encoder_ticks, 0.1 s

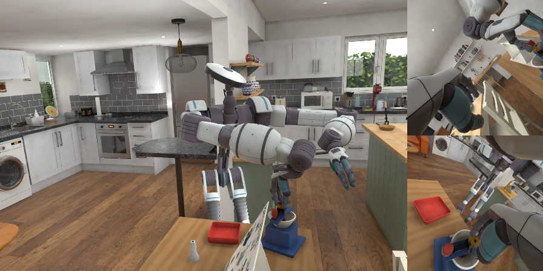R joints 119 11 -105 64 -50 103 50, 724 26 180, 1 2 -100, -100 -2 -1, 21, tips 21 37 152, 34 79 154, 9 79 154. L joints 98 74 -82 123 23 -40 50, 744 297 230, 57 7 -82, -76 43 -49, 45, tips 21 -25 153, 33 -91 154, 9 -90 154. Torso joints 482. Base. Camera 1728 -460 691, -96 18 -20, 19 98 -5
3402,2178,850,2777,1482,3222,2619,21,21,37,152,34,79,154,9,79,154,3165,2887,1110,3451,2306,1591,2612,45,21,-25,153,33,-91,154,9,-90,154,482,0,0,2048

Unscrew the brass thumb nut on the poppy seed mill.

3430,2128,805,2788,1388,3303,2362,6,22,52,148,33,71,152,8,71,151,3166,2887,1111,3452,2306,1591,2612,46,21,-25,153,34,-91,154,9,-90,154,482,0,0,2048
